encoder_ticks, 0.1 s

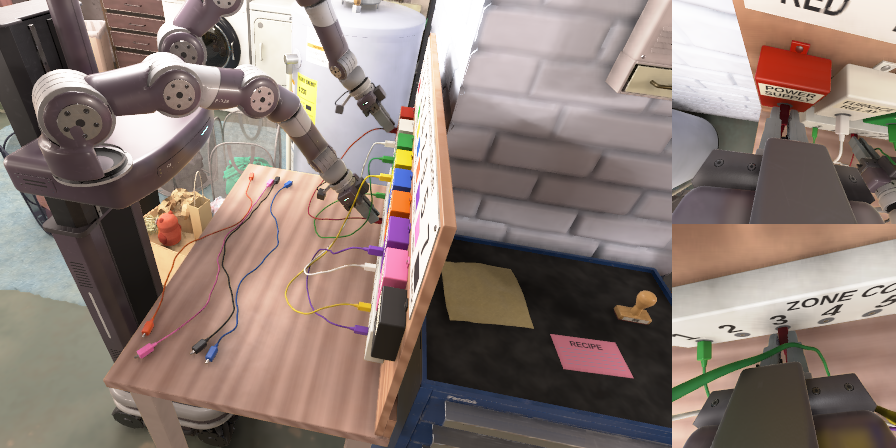R joints -44 83 7 55 90 -29 -55, 577 162 88, 70 0 -71, 0 -100 0, 13. L joints 30 40 21 90 -62 -24 38, 579 403 254, 70 0 -71, 0 -100 0, 13. Torso joints 842. Base. Camera 566 -735 769, -8 77 -63, 98 17 8
1546,2994,2128,2670,3067,1715,1420,13,2393,2499,2291,3071,1340,1780,2476,13,842,0,0,2048

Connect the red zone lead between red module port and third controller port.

1545,2990,2136,2670,3051,1710,1439,0,2394,2494,2300,3072,1353,1773,2462,0,842,0,0,2048
